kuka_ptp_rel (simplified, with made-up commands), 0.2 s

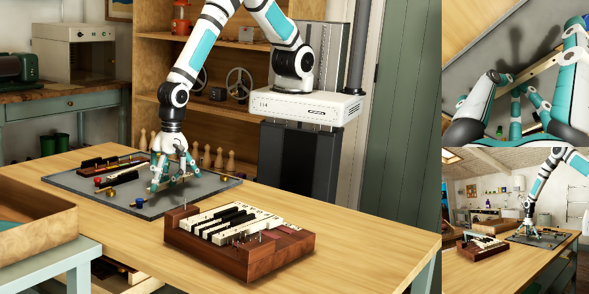R joints 19 41 106 1 31 76, 562 -166 843, 5 -1 -100, -10 -99 0, 8, tips 0 -13 145, 106 -34 135, 6 10 146, -6 10 146, -103 -33 138. Torso joints 703. Base. Camera 1815 628 1358, -86 -43 -26, -46 89 5

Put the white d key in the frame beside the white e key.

PTP_REL {A1 -0.49, A2 -3.36, A3 0.56, A4 -0.12, A5 2.79, A6 0.62}
GRIP(10.5)
SET_index({index_x -2.6, index_y 0.8, index_z 1.2})
SET_little({little_x 2.1, little_y 1.0, little_z 2.4})
